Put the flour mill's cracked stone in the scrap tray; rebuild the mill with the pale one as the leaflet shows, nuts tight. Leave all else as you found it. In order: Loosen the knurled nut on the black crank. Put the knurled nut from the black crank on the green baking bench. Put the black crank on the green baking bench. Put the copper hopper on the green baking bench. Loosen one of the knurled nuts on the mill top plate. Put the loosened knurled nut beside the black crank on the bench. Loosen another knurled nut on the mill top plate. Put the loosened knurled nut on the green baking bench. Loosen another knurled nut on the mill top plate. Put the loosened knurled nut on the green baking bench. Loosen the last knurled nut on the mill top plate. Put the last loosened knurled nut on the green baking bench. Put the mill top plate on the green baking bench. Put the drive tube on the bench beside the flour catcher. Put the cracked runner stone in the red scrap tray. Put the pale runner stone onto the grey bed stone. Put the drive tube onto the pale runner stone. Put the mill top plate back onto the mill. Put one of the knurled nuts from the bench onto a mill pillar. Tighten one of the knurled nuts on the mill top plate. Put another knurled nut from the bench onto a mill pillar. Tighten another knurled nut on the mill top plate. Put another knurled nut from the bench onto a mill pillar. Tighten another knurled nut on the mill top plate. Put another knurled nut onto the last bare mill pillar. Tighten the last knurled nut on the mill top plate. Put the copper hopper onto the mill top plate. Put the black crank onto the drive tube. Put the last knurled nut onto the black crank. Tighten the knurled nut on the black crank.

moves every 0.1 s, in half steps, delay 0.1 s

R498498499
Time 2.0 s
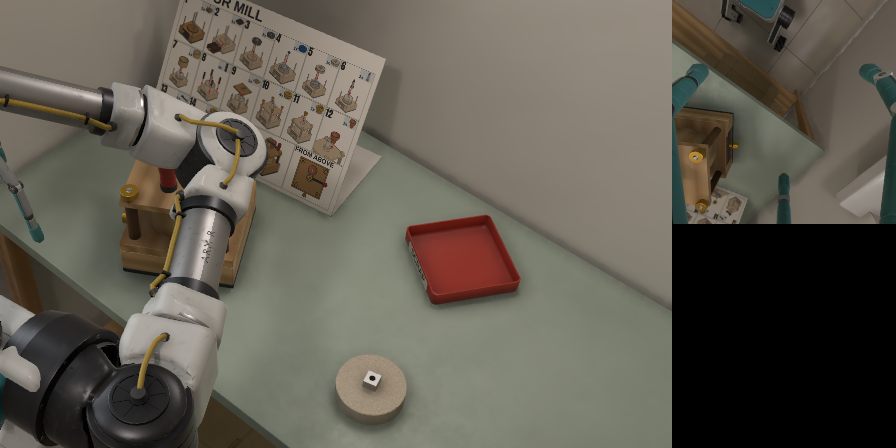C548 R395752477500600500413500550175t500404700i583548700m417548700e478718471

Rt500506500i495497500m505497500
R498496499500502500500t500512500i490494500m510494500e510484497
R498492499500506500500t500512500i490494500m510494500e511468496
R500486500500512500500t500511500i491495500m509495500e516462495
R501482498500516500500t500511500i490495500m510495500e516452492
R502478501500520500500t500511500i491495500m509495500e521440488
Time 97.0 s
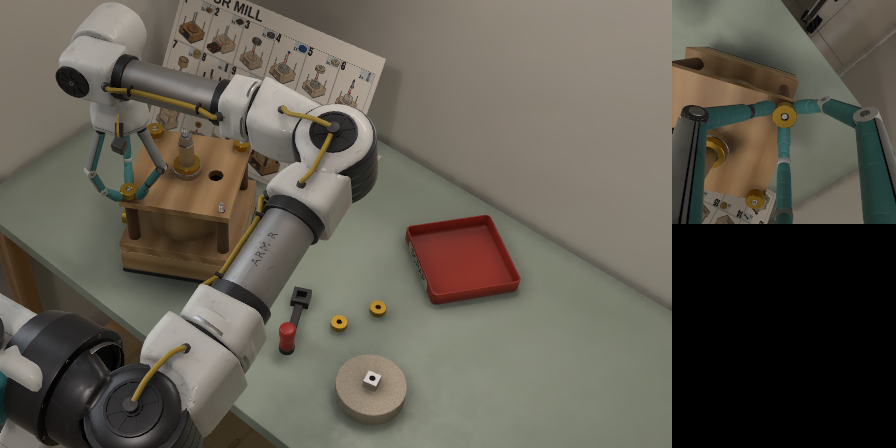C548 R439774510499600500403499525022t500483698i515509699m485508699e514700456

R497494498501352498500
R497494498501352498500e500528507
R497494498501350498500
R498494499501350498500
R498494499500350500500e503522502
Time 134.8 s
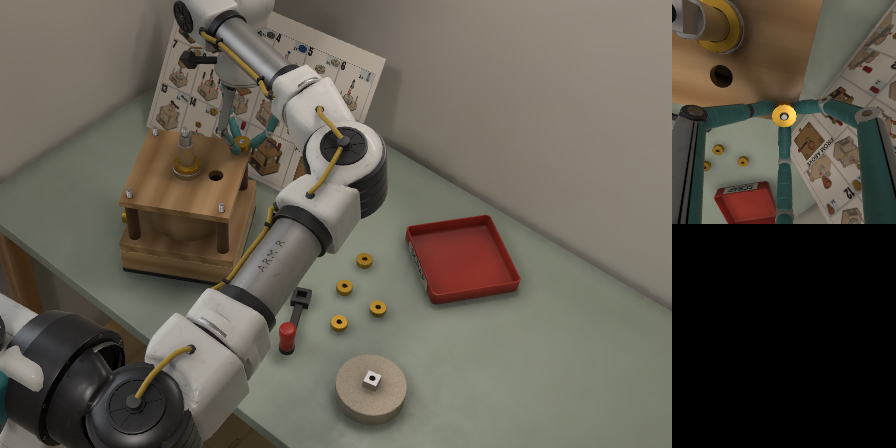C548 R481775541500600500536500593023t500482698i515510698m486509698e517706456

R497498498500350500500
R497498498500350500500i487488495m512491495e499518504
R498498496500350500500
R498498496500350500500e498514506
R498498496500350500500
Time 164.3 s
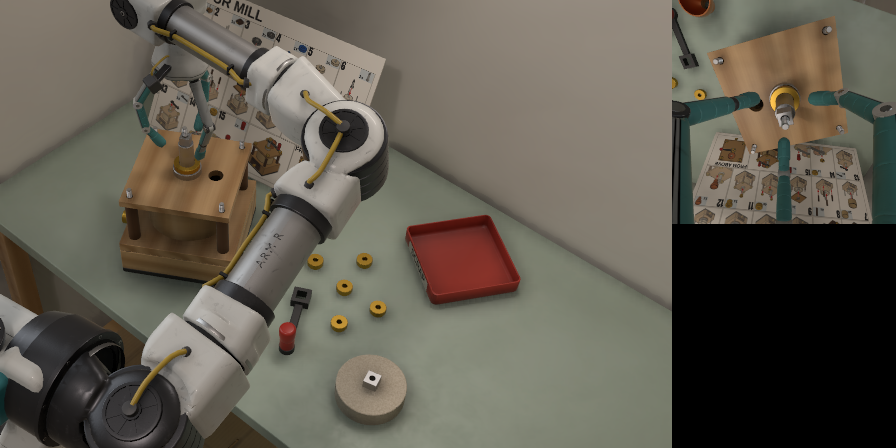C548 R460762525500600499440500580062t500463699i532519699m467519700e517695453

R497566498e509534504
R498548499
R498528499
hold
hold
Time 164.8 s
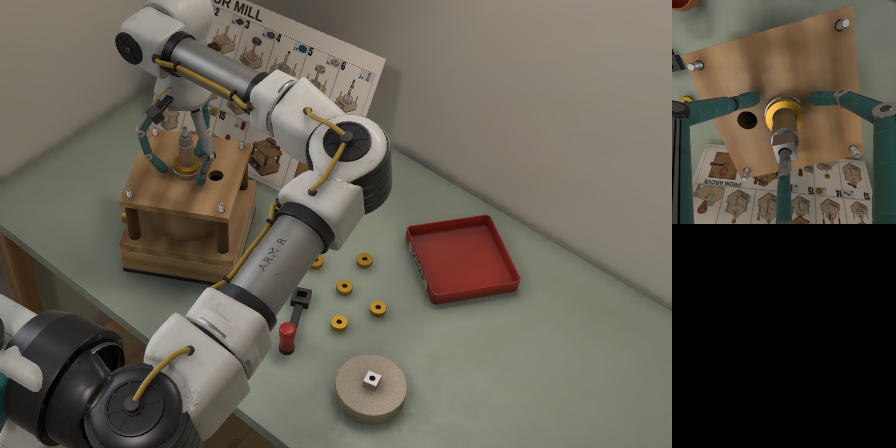C548 R460775525500600500440500580062t500463699i532519699m467519700e518702454

Rt500502501i498499501m503498500
Rt500508501i493496501m508495500
Rt500512500i490494500m511494500
Rt500503499i496498499m504498499
Rt500512497i485491496m515491496
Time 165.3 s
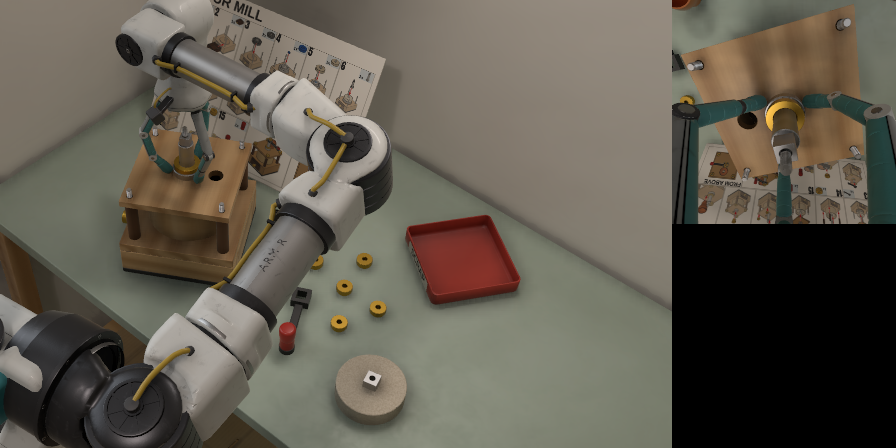C548 R460775525500600500440500580044t500473700i525514700m475514700e518702454

Rt500521494i473485491m526485491
Rt500528491i465480486m534480486
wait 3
R497478500m533481486
R497456500
R496428499
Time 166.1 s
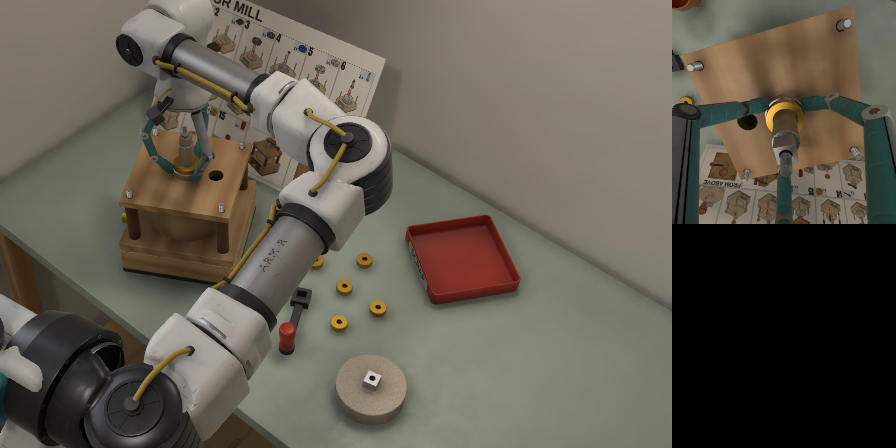C548 R460775525500600499440500580038t500476698i522514699m478513699e518702454

R497408498
R497398498e486450492
R497398500
R497398498
R500398497
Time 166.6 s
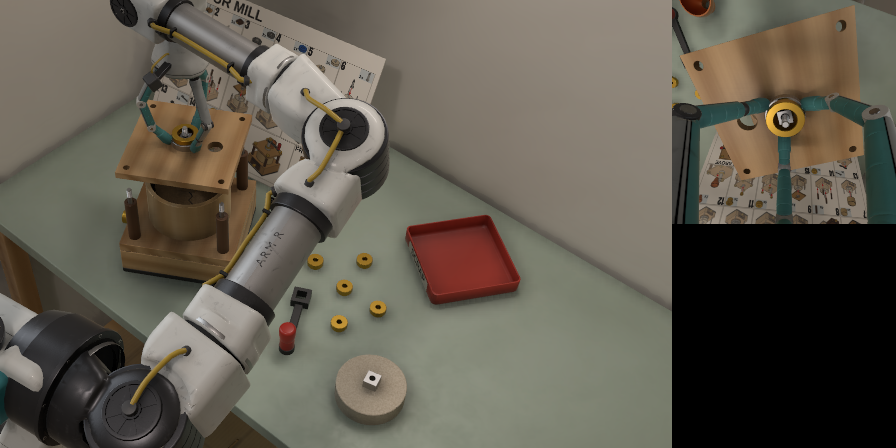C548 R460757525500600500440500580038t500476698i522514699m478513699e516693452

R516392489
R537396478
R569422462e541470456
R596460449e570488440
R612500441e590510430
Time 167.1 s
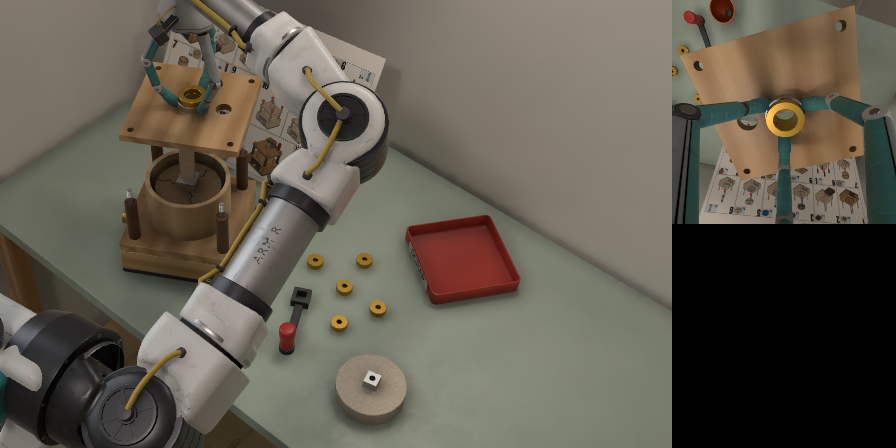C548 R466736522500600500440500580038t500476698i523514699m478513699e517684448

R616528439e594526428
R613544440e592540427
R609548442e584542428
R606550442e578540423
R606550442
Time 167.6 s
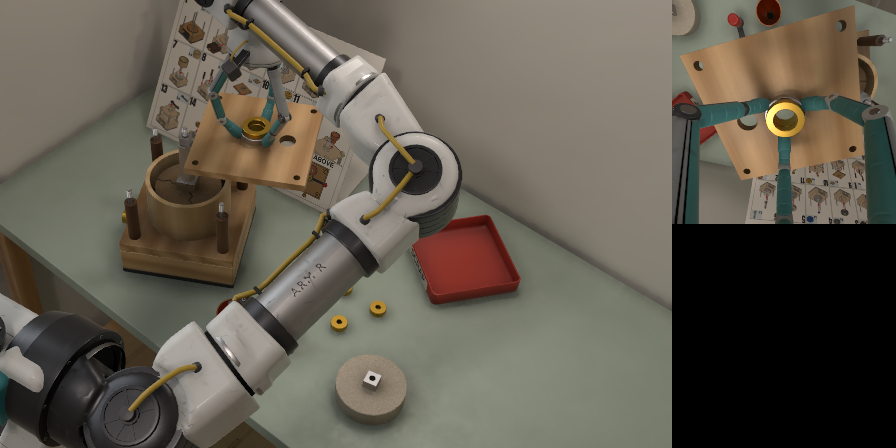C548 R491742509499600500440500580038t500476698i522514699m478513699e537689432

R607550440
R609550442t500524492m534481486
R609550442
R609550442e549542414
R609550442e543538412
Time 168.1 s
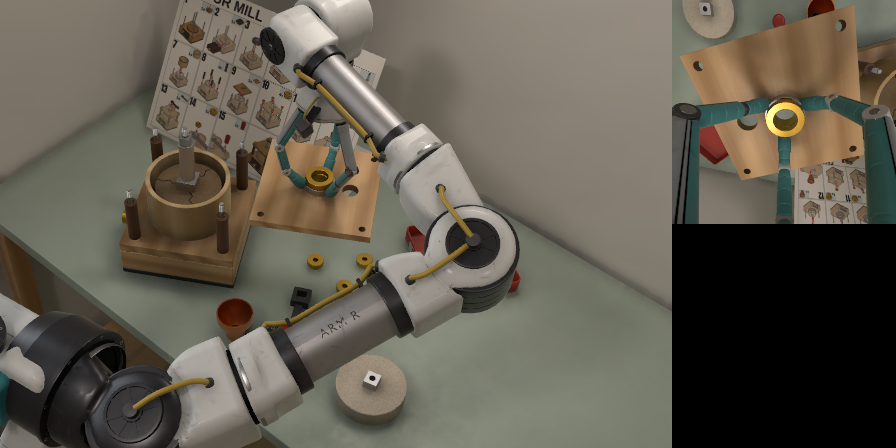C548 R515754497499600500440500580038t500476698i523514699m478513699e551699414

R610548443
R609548442
R609550442
R609550442
R609550442e518534423
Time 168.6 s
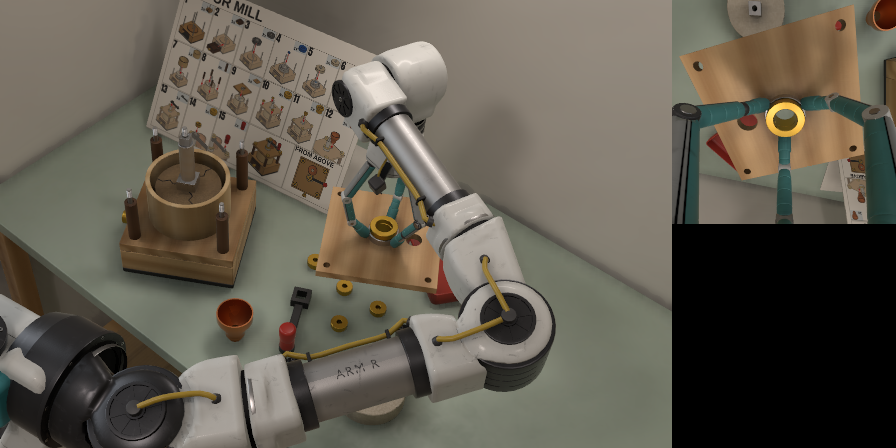C548 R540766484499600500440500580038t500476698i523514699m478513699e559707396

R610550443e514532425
R609552442e510530430
R605558444e507532440
R598568446e505532446
R586582452e504536455
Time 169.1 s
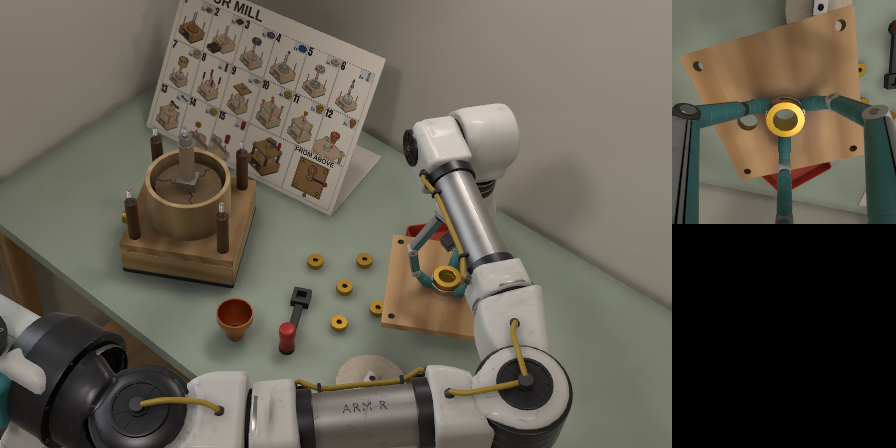C548 R564778472499600500440500580038t500476698i523514699m478514699e562714380

R576596459e502536467
R558604469i465480485m534482486e501536478
R542606477e501534486
R524594485e500532493
R512582491e500528500
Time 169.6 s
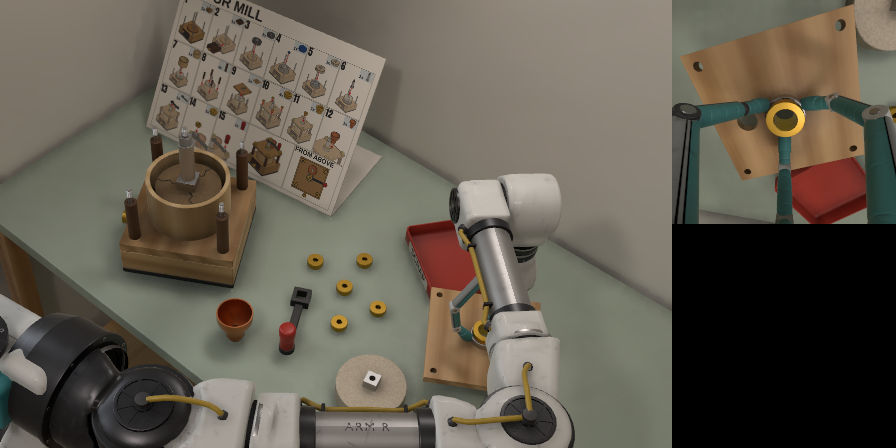C548 R580800464499600499440500580038t500476698i523514699m478514699e563722373

R502558497e499520502
R500542497501500498500
R498520499
hold
Ri465481486m534481486
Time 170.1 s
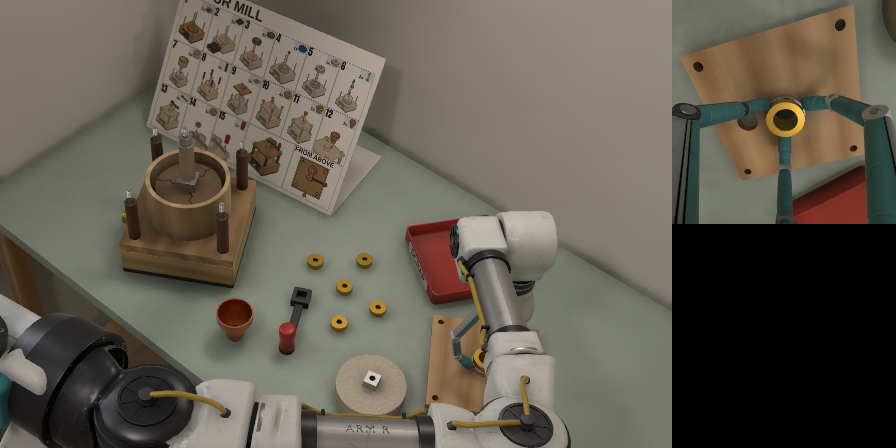C548 R583814463500600500440500580038t500476698i523514699m478514698e563726373

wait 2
R497500498t500512497i482490495m518490495
Rt500499500i500500501m500500501
Ri501500500m499500500
Rt500499500i501501500m499501500
Rt500499500i502501500m499501500
Rt500498500m499501500
Ri502501500
Rm499501500
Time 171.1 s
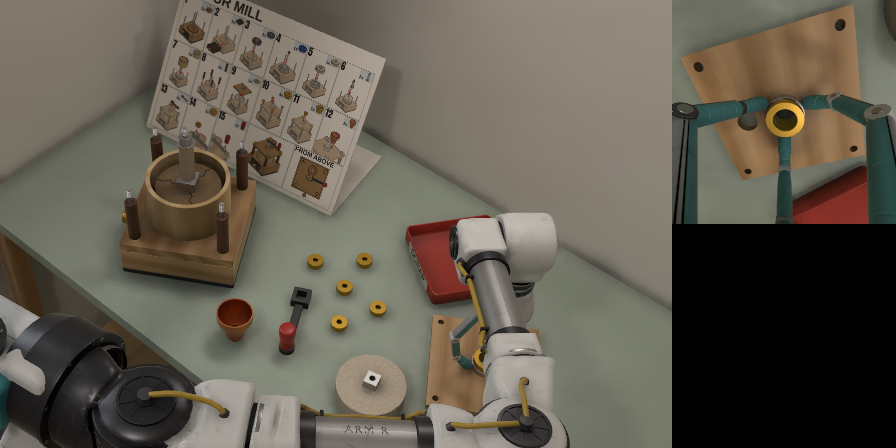C548 R583814463500600500440500580044t500472698i525515699m476515699e563726373

R497486500t500496500i506503500m495503500
R497462500t500495501i507504501m493503501
R485434506t500495501i505502501
R461414516i501500500m498500500
R430406533t500504500i495497500m504497500
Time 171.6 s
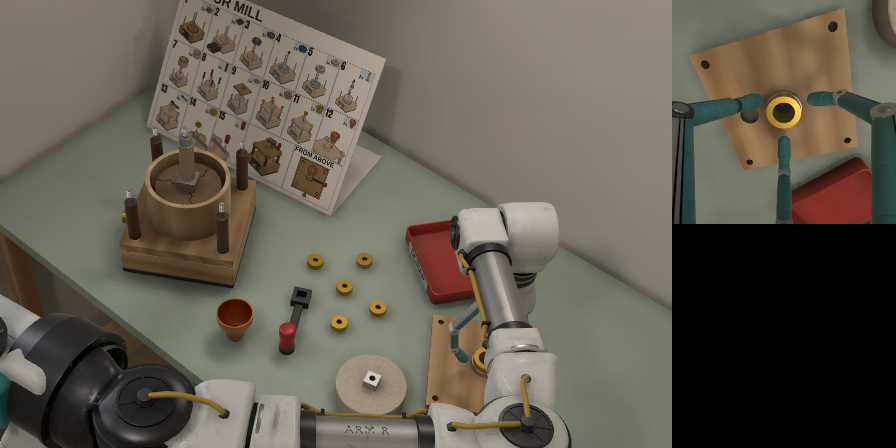C548 R582808463500600500440500580058t500466699i531518700m469518700e563725373

R401408548i491495500m508495500e500468537
R382412557t500505500i496498500m504498500
R372418561t500505500i496498500m504498500
R370422563t500504499i495497499m505497499
R369426564t500512497i483490495m516491495e490466577
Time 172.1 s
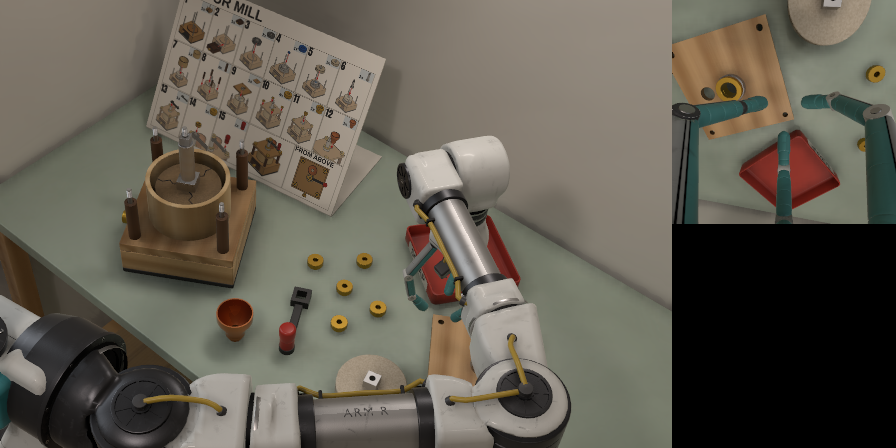C548 R560789474500600500440500580042t500474699i524514699m476514699e562719381

R369426564t500502499i497498499m503498499e485464584
R368426563t500497502i504503502m496502502e480460587
R368426563t500494502m492505503e473460592
R369426564e468458593
R369426564e461458596
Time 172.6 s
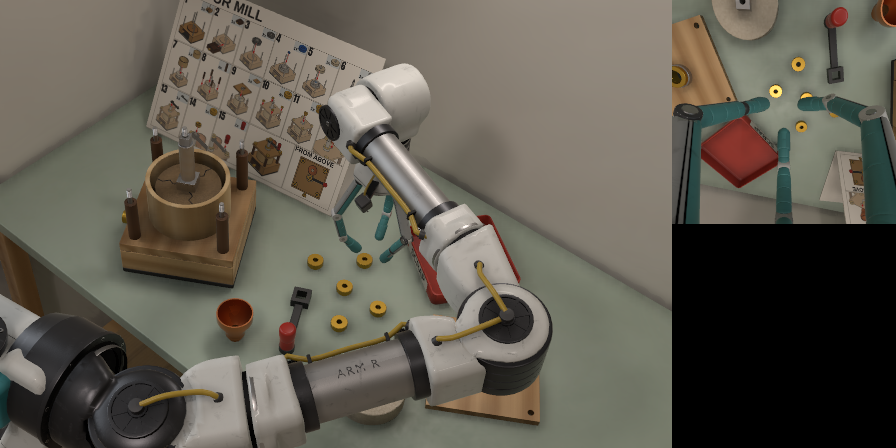C548 R532773489500600500440500580037t500475699i521513700m479512699e559710399

R368428563i501500500e454454595
R368428563
R368426563
R369426564
R369426564e422454594
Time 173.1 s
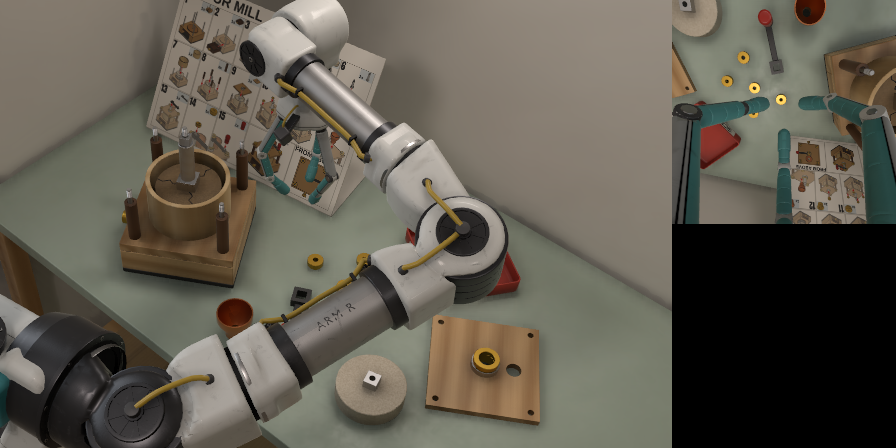C548 R504758503500600500440500580038t500475699i522513700m478513699e548700421

R369428564e413452590
R368428563e405450584
R369438562
R376452559
R389476552
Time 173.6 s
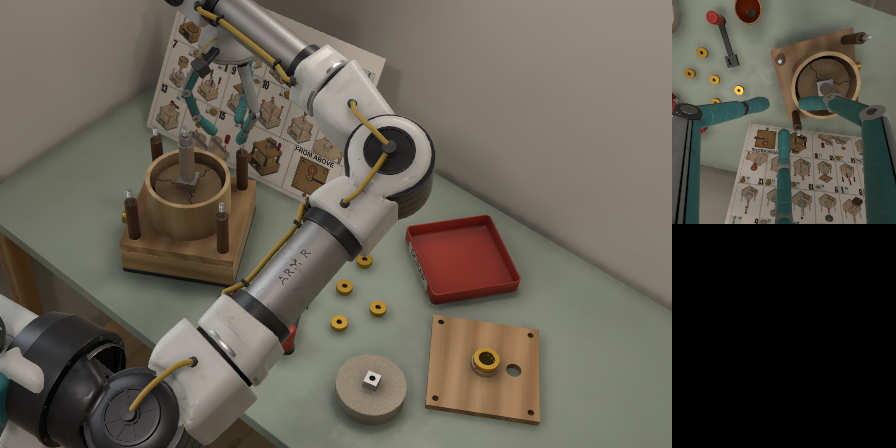C548 R476743517500600500440500580038t500475699i522513700m478513699e528689441

R409506542
R436530529
R464544518
R484536508e496518512
R492522501e502506501
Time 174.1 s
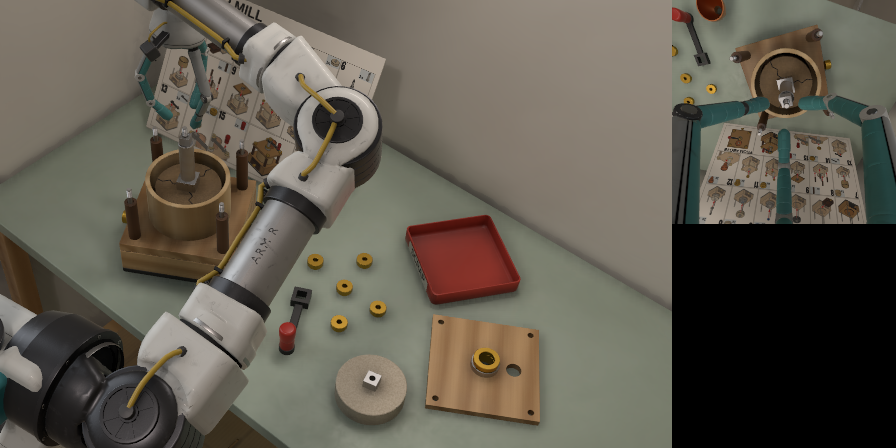C548 R460747525500600499440501580038t500475699i522513700m478513699e514689452

Re502504501
hold
R498498499
hold
hold
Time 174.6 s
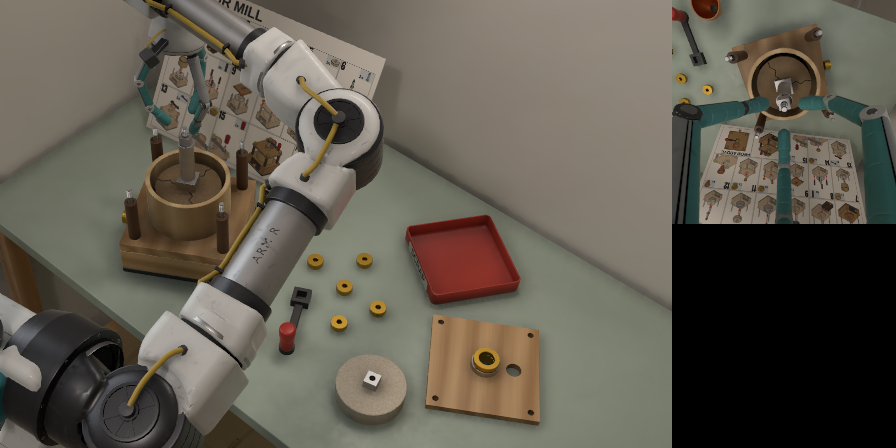C548 R460749525500600500440500580038t500475699i522513700m478513699e515690452

hold
R500520497
R501544496
R501564496
R498566499e512530504
R498556499
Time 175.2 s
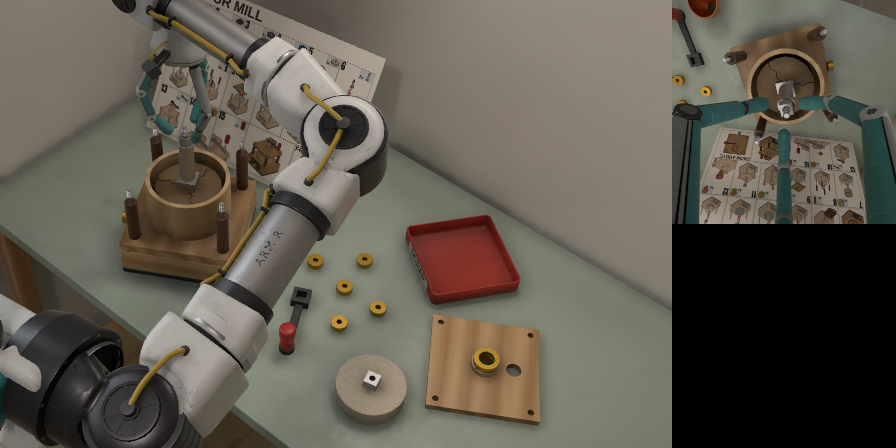C548 R461755525500600500440500580038t500475699i522513700m478513699e516694452

R498544499t500502500i497498500m502499500
R497524498t500508500i492495500m507496500
Rt500511500i489494500m510494500
Rt500501500i497498499m502498500
Rt500505497i490494495m509495496
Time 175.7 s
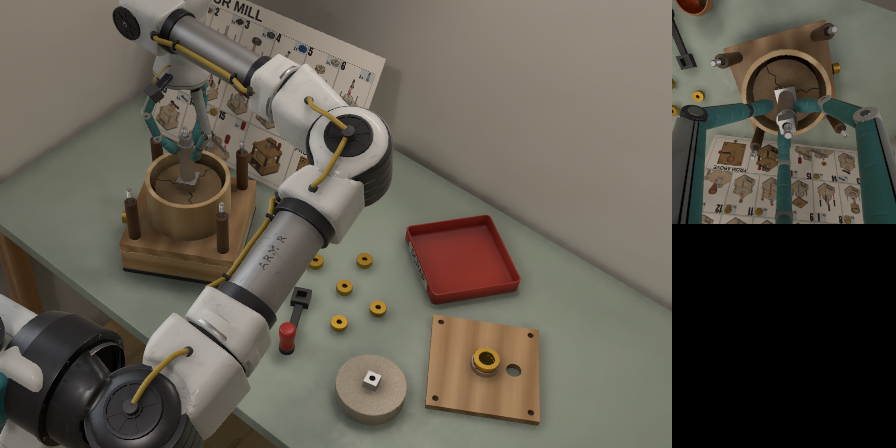C548 R460764524500600500440500580023t500482699i516509700m484509700e518697453

Rt500512495i480489491m519490492
Rt500519493i473485488m526486488
R498498499m525486489
Rt500514495
hold
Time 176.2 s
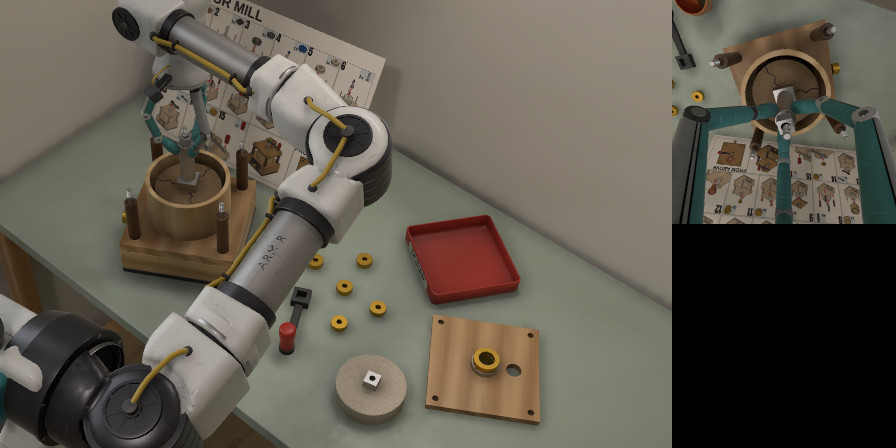C548 R460764525500600500440500580017t500487697i514507698m486508698e518697453

R498494499
R498478499
R498456499
R498430499
R498412499
R498402499
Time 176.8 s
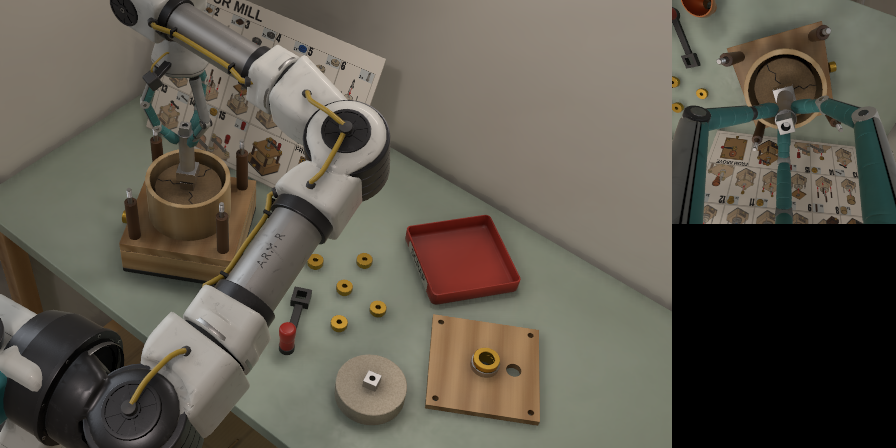C548 R460756525500600500440500580017t500487697i515507698m486508698e517695452

R498400499e475450494
R498400499
R496398499
R486398502i473488488e455444496
R470404507e440436497
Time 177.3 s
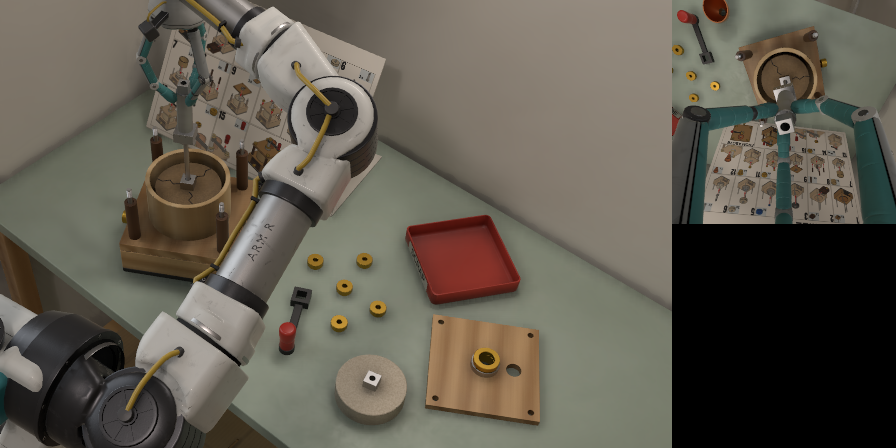C548 R461735525500600500440500580017t500487697i514507698m486508698e512685451

R430446520e418456516
R393500532e404488538
R375556544e405526554
R374586545e410540553
R384608538e422552551
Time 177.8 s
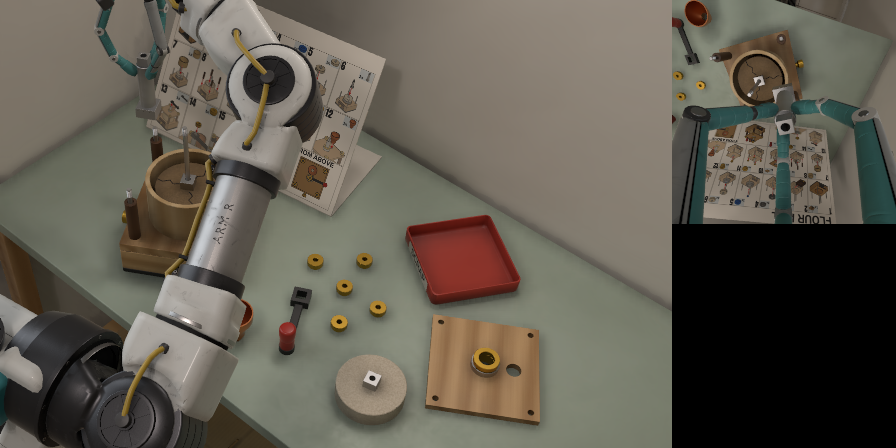C548 R443732531500600499440501580017t500487697i514508698m486507698e495678455

R398622533i475487489m525488489e438562543
R415636526e453574542
R434646521
R453652512
R471654508
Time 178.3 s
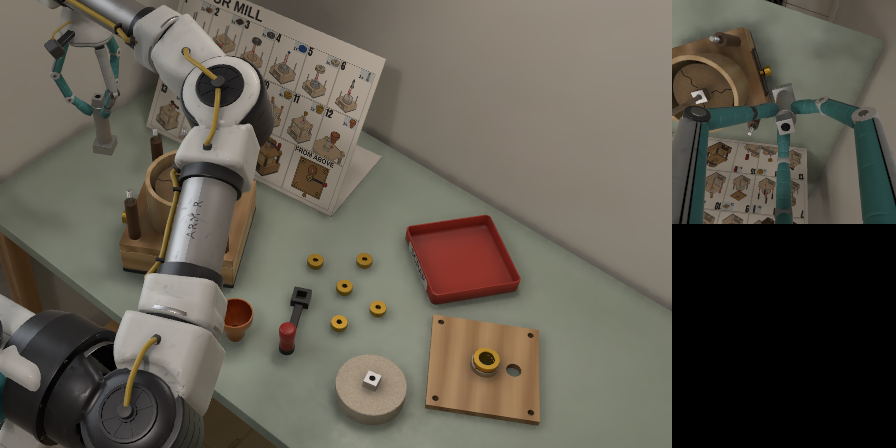C548 R424761538500600499440501580017t500487697i514507698m486508698e482691465

R486646502
R493632500
R497610498e504558511
R498590496e501546508
R500566497e501534506
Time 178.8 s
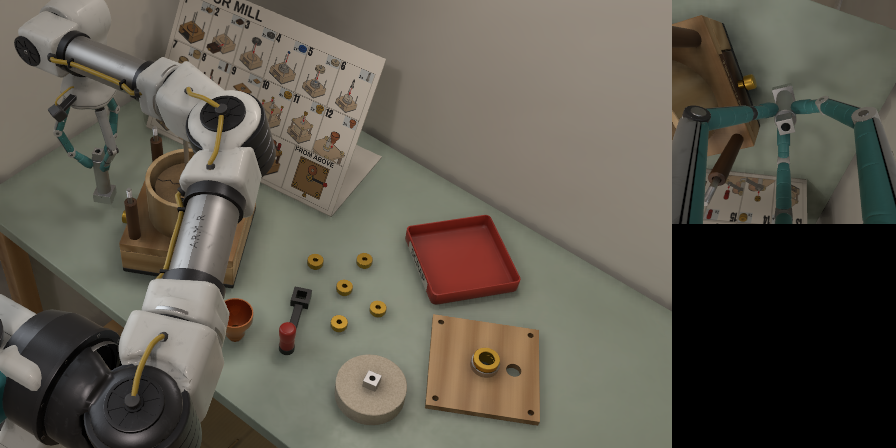C548 R421790539500600500440500580017t500487697i514507698m486508698e482708470

R500546497e503528502
R500526497e500518503
hold
hold
hold
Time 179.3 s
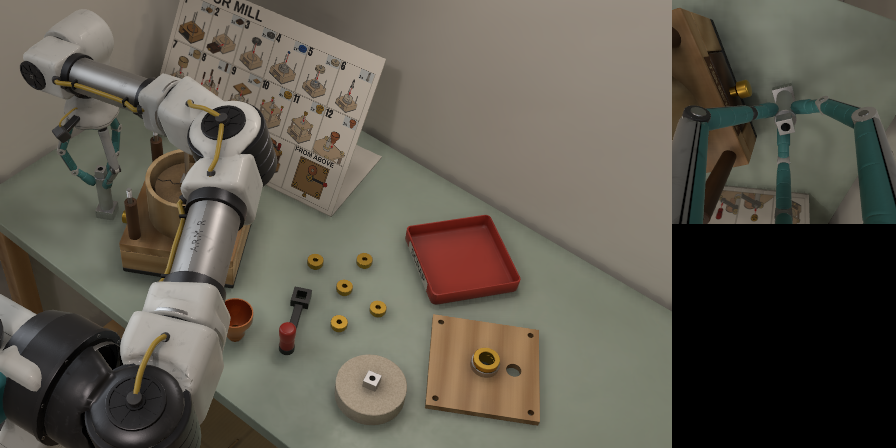C548 R421798538500600500440500580017t500487697i514507698m486508698e482713470

Rt500511496i480490492m520491492
Rt500504499i493497498m507497498
Rt500499500i501500500m499500500
Rt500499500i501501500m499501500
Rt500498500i501501500m499501500
hold
R498494499t500498500i501501500m498501500
R498474499t500494501i505503500m495503500
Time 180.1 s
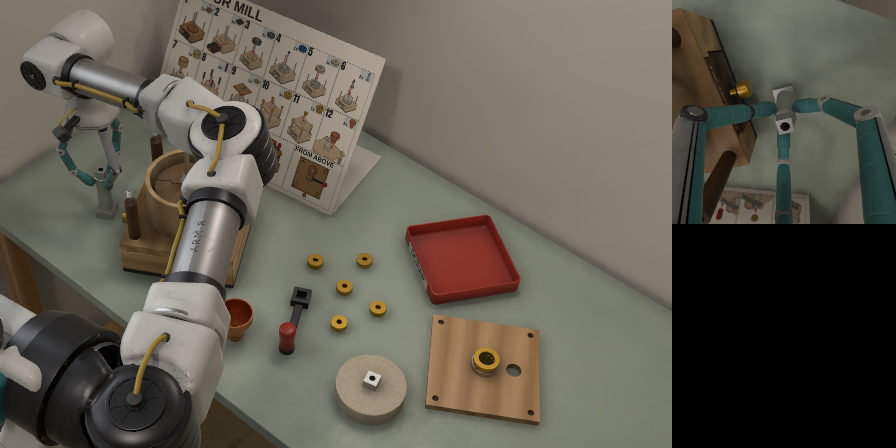C548 R421798538500600500440500580023t500484697i516509699m484509699e482713470

R498446499500498500500i504503500m496502500
R500412500500490500500t500493502i505504501m495503501
R501386498500482500500t500495502i503503501e497446490
R508364496500470500500t500496501e501434486
R519350492500462500500i501501500m499501500e506428482
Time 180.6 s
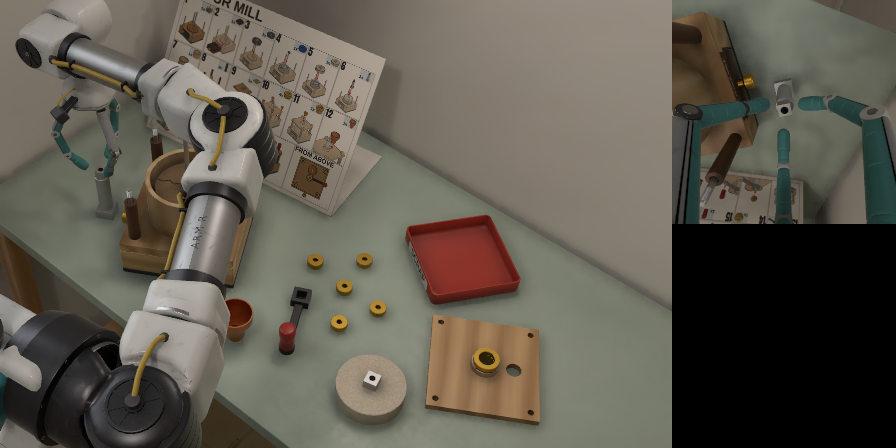C548 R421786539500600500436500577038t500475699i522513700m478513699e482707469

R540348483500456500500i501500500
R561356476498456499500
R588376466498456499500
R607396460498456499500e583456460
R618422456500458500500
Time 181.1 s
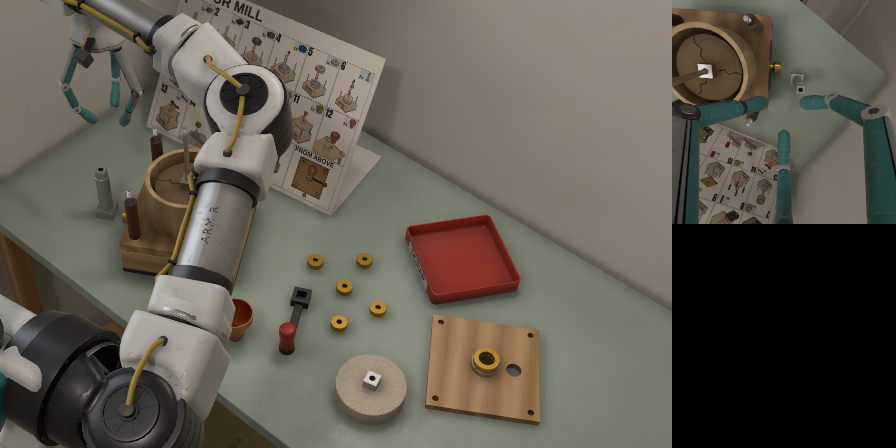C548 R431755535500600500416500554041t500473700i523513700m477513699e490693464

R618442456500460500500
R606472459498466499500
R588496469498470499500
R558518479498478499500
R532530487498484499500e533520490
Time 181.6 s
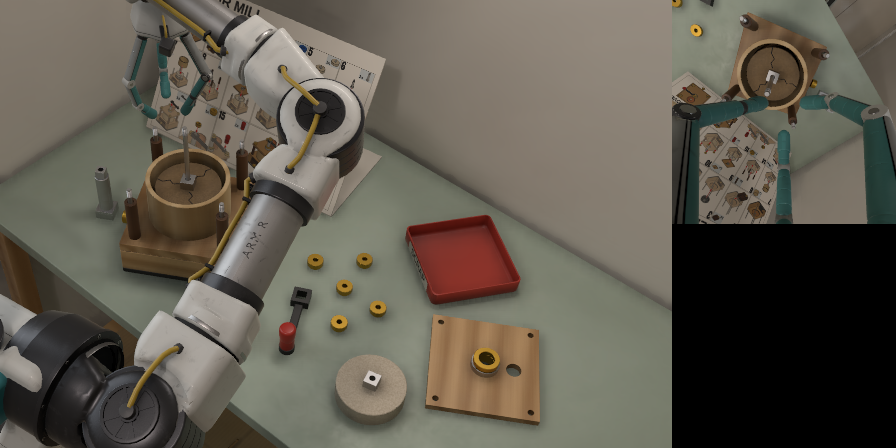C548 R455744527499600501404499527041t500473700i523513700m477513699e510690454

R512524494498490499500e514512498
hold
hold
hold
hold
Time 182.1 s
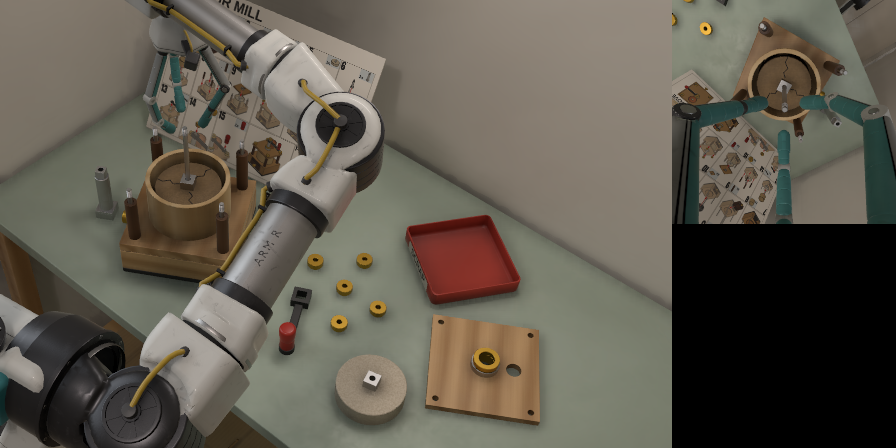C548 R460749525500600500402500520041t500473700i523513700m477513699e515692453

hold
R498522499500498500500
R501546498500496500500
R501576498500494500500
R500594497500492500500e519548504
R498604499
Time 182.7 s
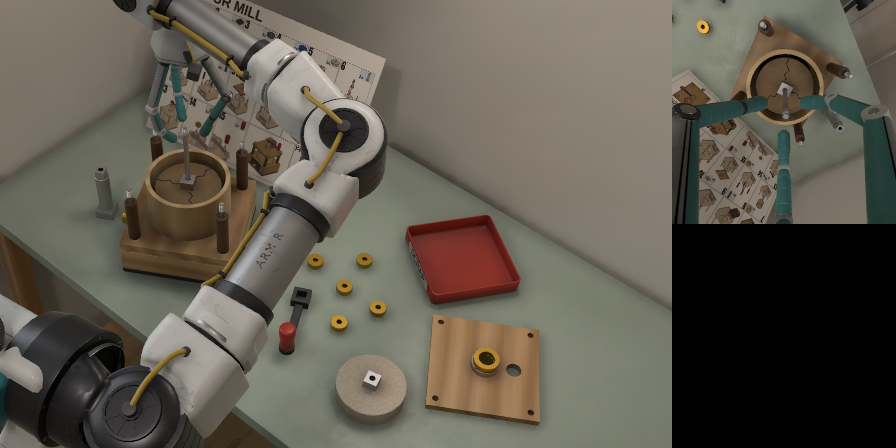C548 R461755525500600500402500518041t500473700i523513700m477513699e516696453

R497604498501494498500
R497596498
R498582499
R497562498
R497544498
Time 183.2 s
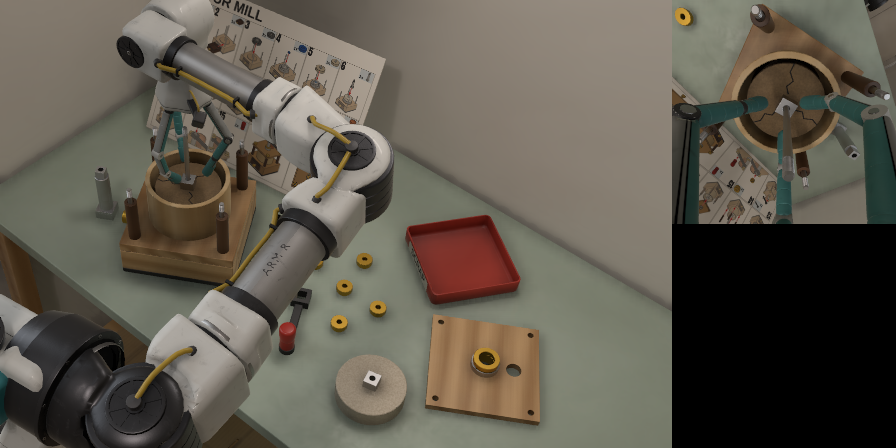C548 R461777525500600500401500514041t500473700i523513700m477513699e519707454

R496526499
hold
hold
Rt500503500i497499500m502499500
Rt500508500i492496500m507496500
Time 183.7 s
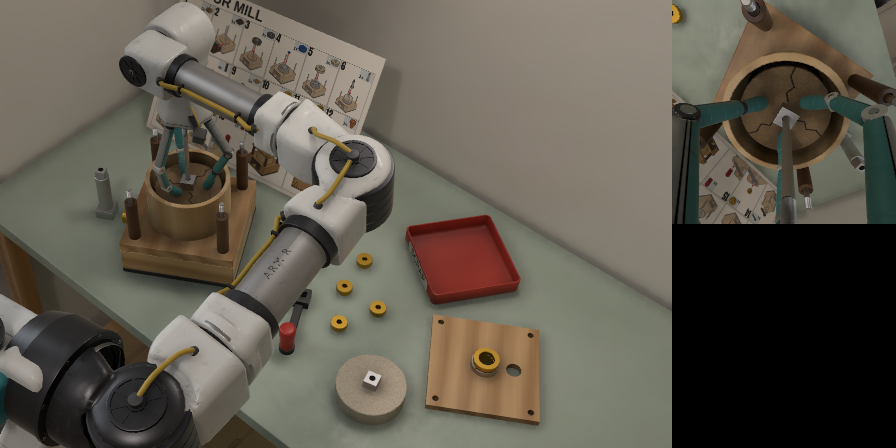C548 R461783525500600500401500514041t500473700i524513700m477513699e520710455

Rt500512500i489494500m510494500
Rt500512500i489494500m510494500
R498498499500500500500t500503499i496497499m505498499
Rt500508496i485492494m515492494
Rt500519491i472484486m529484486
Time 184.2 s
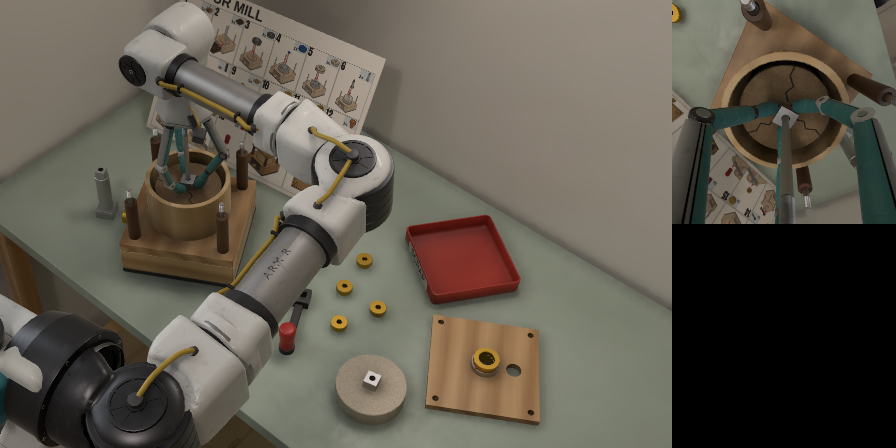C548 R460783525500600500401500514021t500486700i515509700m484509700e520710455

Rt500525489i465480481m536480481
Rt500523490i465482482m536482482
Rt500521491i465484483
Ri465486483m536485483
Ri465487483m536486483
Rt500519492
R496496499
hold
R496486499i464488483m537487482
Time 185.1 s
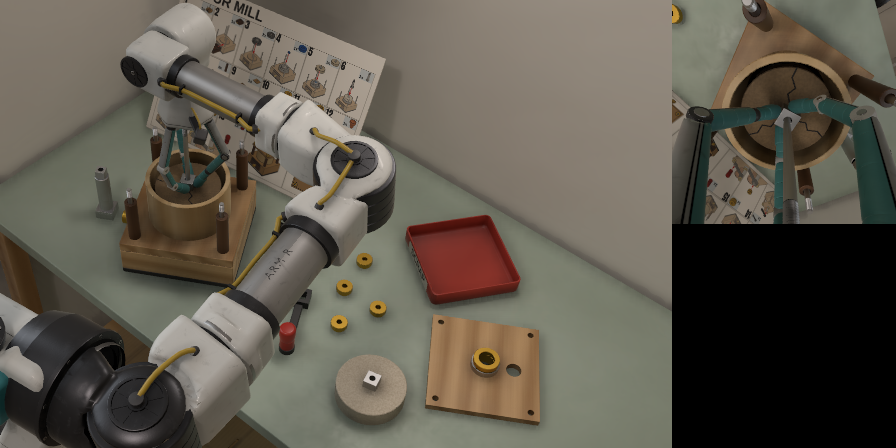C548 R461783525500600500401500514014t500490696i514504698m485505698e520710455

R496466499e497478498
R496440499
R496414499
R494396498
R496390499t500518493i463488483m538487482
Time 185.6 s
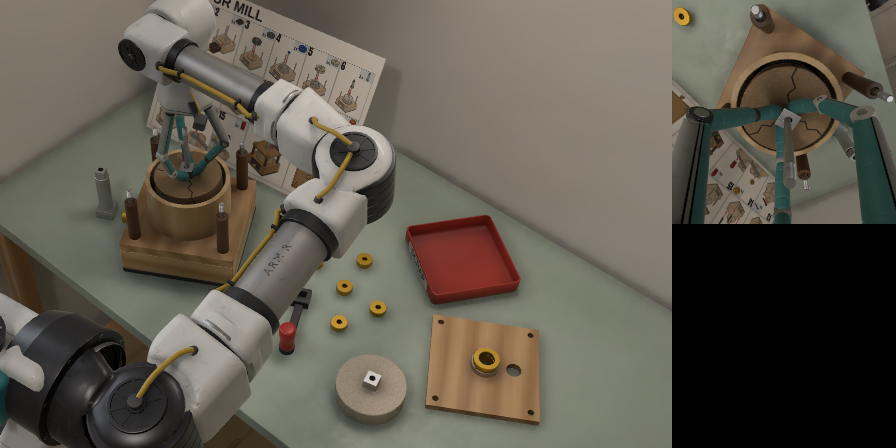C548 R461774525500600500401500514014t500491696i514505698m485506698e520706454

R494390501
R494392498e484452495
R496392499t500517493i462488482m539487481e482448494
R494392498e478446493
R500392500e479450492
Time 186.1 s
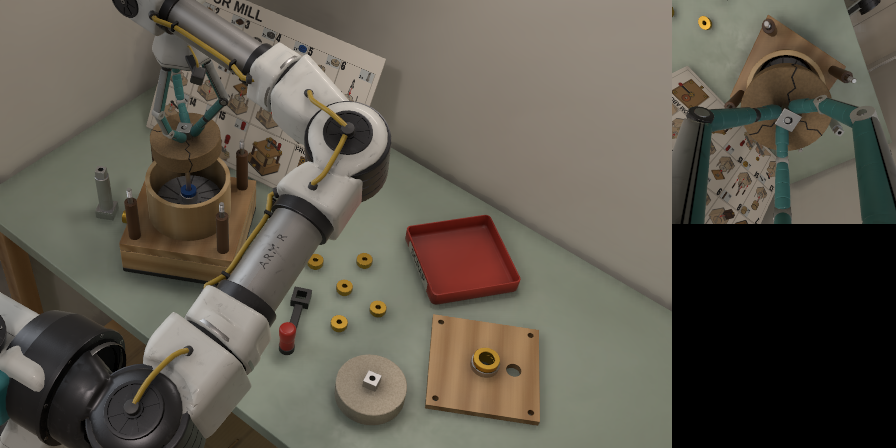C548 R461753525500600500401500514013t500491696i514505698m486506698e517696453

R511390498t500516494i461488481e482450487
R544412495e500446473
R582446494e529464462
R613486490e555492456
R626522489t500514494i461489481m540486480e568520459
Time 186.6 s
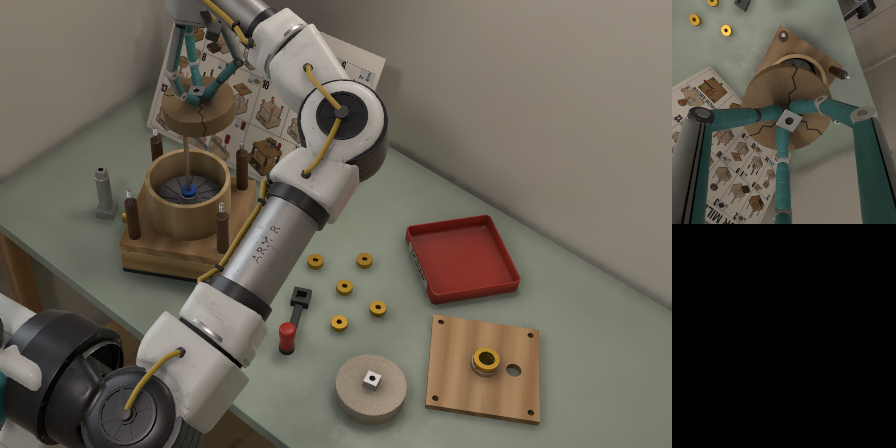C548 R469736524500600500401500514013t500492696i514506698m486507698e515684449

R624546491e570538463
R622556491e566540462
R617558490t500513495m539488481e562544464
R617560490e560546463
R617558490e553544462
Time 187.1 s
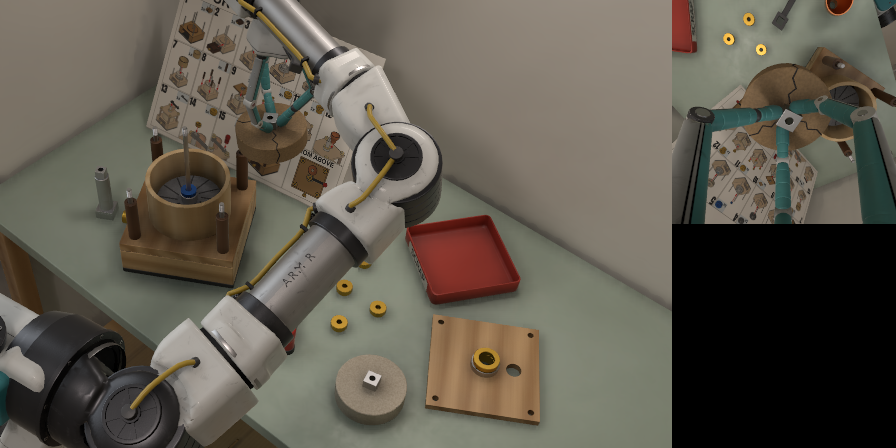C548 R497747523500600500401500514013t500492696i514506698m486507698e531691440

R616560489e549548464
R617558490i460489481m540487480e544544465
R617562490t500512496m540488481e538544469
R617560490i460490481e533542472
R617558490e528540476
